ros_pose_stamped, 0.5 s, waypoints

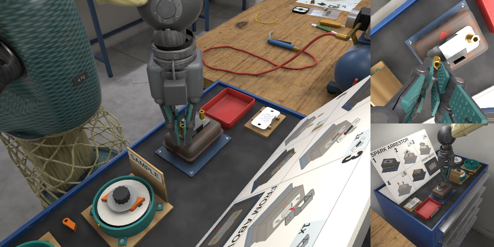R 700 -202 93, 1 0 -100, 90 44 1, 9. Camera 894 -516 438, -38 64 -67, 88 47 -5
pose: {position: {x: 0.7002, y: -0.2024, z: 0.0929}, orientation: {x: 0.528, y: 0.849, z: 0.003, w: 0.001}}
gripper: {position: 0.0091}

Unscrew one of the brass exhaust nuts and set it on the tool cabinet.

pose: {position: {x: 0.6851, y: -0.2033, z: 0.0924}, orientation: {x: 0.795, y: 0.607, z: 0.003, w: 0.001}}
gripper: {position: 0.0241}
